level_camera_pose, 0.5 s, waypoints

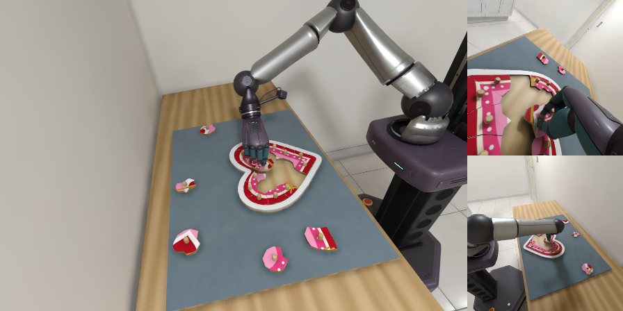R 35 507 565, 0 100 -1, 13 -1 -99, 1, tips 16 35 125, 16 58 126, 7 44 64, -10 42 58, -22 41 52. Base. Camera 561, -7 64 76, 99 11 0
R509627391500600499513499401001t500500500i500500500m500500500r500500500l500500500 B500500500

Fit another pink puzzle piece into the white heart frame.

R509628391501600499510499401000t501509497i501491497m500500501r500499500
